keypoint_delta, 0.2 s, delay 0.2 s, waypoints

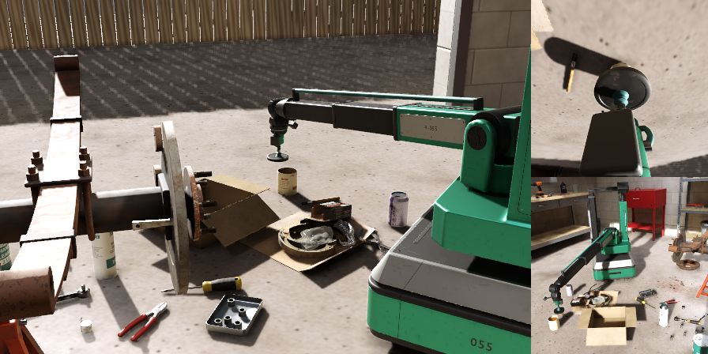R 48 747 2297, 0 100 0, -88 0 47, 0. Camera 916, 0 34 94, 100 1 0

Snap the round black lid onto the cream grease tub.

R534518541500500500500500501
